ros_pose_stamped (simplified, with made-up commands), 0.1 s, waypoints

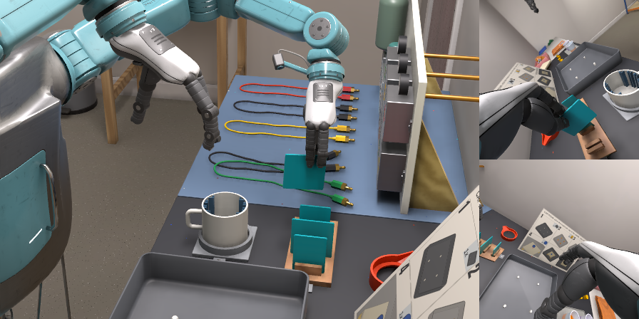R 459 44 363, 0 0 -100, 100 0 0, 96, tips 15 -12 123, 21 106 124, 4 106 125. L 527 371 168, 3 -6 -100, -44 89 -7, 0, tips 16 -39 124, 22 -51 126, 4 -51 126. Base. Camera 935 -632 788, -42 76 -50, 87 49 0
right_pose: {position: {x: 0.4593, y: 0.0438, z: 0.3632}, orientation: {x: -0.707, y: -0.707, z: 0.000, w: 0.001}}
right_gripper: {position: 0.0960}
right_thumb: {thumb_x: 0.0150, thumb_y: -0.0120, thumb_z: 0.1231}
right_index: {index_x: 0.0212, index_y: 0.1056, index_z: 0.1243}
right_middle: {middle_x: 0.0040, middle_y: 0.1063, middle_z: 0.1253}
left_pose: {position: {x: 0.5270, y: 0.3710, z: 0.1677}, orientation: {x: -0.227, y: 0.973, z: -0.034, w: 0.007}}
left_gripper: {position: 0.0000}
left_thumb: {thumb_x: 0.0158, thumb_y: -0.0387, thumb_z: 0.1242}
left_index: {index_x: 0.0222, index_y: -0.0511, index_z: 0.1257}
left_middle: {middle_x: 0.0043, middle_y: -0.0512, middle_z: 0.1256}
base: {forward: 0.0000, left: 0.0000, turn_left: 0.000}

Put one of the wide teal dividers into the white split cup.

right_pose: {position: {x: 0.4592, y: 0.0440, z: 0.3633}, orientation: {x: -0.707, y: -0.707, z: 0.000, w: 0.000}}
left_pose: {position: {x: 0.4688, y: 0.3289, z: 0.1722}, orientation: {x: -0.231, y: 0.972, z: -0.034, w: 0.009}}
left_thumb: {thumb_x: 0.0169, thumb_y: -0.0541, thumb_z: 0.1179}
left_index: {index_x: 0.0203, index_y: -0.0398, index_z: 0.1210}
left_middle: {middle_x: 0.0042, middle_y: -0.0464, middle_z: 0.1227}
base: {forward: -0.0005, left: 0.0000, turn_left: 0.000}
